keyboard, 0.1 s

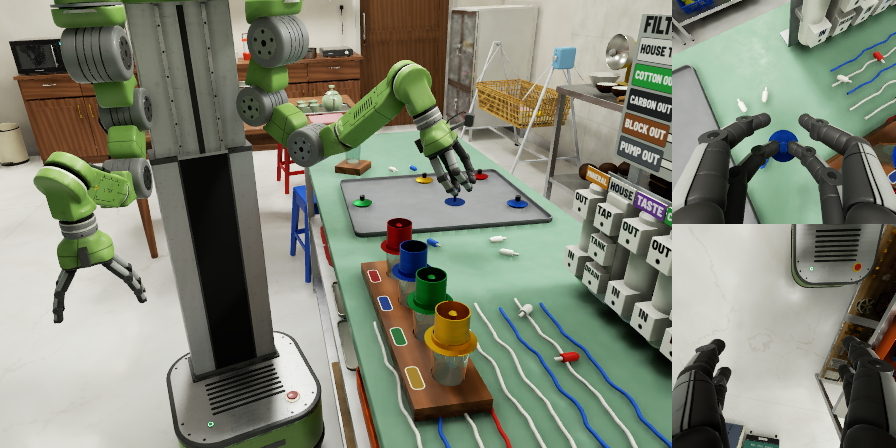R -477 519 798, 0 100 0, 92 0 40, 126, tips 18 -74 147, 18 74 147, -18 74 147, -18 -74 147. L 263 391 1021, 46 87 -20, -40 1 -92, 30, tips 19 23 147, 18 -23 146, -18 -12 148, -18 12 148. Base. Camera 579, -2 42 91, 100 4 0

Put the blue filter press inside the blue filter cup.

L> a11 r4 s20 e3
